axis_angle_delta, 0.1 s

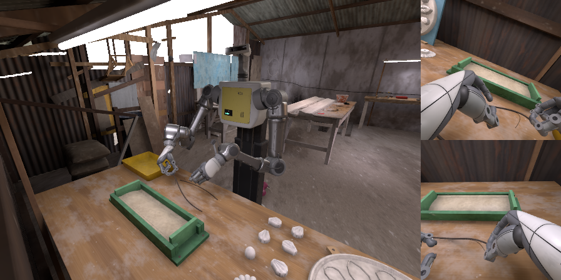R 614 -40 898, -8 55 -83, 94 -24 -26, 0, tips 19 46 123, 20 57 124, 7 48 68, -11 46 60. L 597 78 914, 38 -71 -59, -87 -49 3, 4, tips 17 -36 122, 19 -65 124, 7 -47 81, -11 -43 71. Base. Camera 1134 666 1382, -71 -62 -33, -65 76 0

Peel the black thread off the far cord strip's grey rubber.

right position: 0.0 0.0 0.0; thumb: 0.4 3.0 -1.9; index: 0.6 -2.7 -2.1; middle: 0.0 0.0 0.0; ring: 0.0 0.0 0.0
left position: -0.6 -1.6 -0.9; rotation: -0.66 -0.16 0.73 10.3; gripper: 0.4; thumb: 0.0 0.0 0.0; index: 0.0 0.0 0.0; middle: 0.0 0.0 0.0; ring: 0.0 0.1 0.0
base: 0.0 0.0 0.0
